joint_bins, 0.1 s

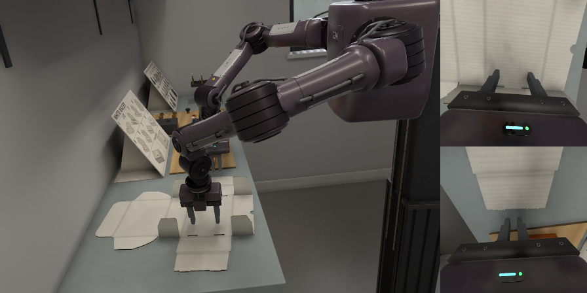R joints 89 38 -124 86 -60 -3 46, 494 -268 892, 0 -12 -99, 100 5 -1, 14. L joints 78 27 -108 81 -54 1 53, 502 72 894, 0 -24 -97, -100 0 0, 60. Torso joints 852. Base. Camera 357 945 1476, 9 -92 -38, -99 -6 -8

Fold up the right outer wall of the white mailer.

128 128 128 128 128 128 128 33 128 128 128 128 128 128 128 140 128 128 128 128
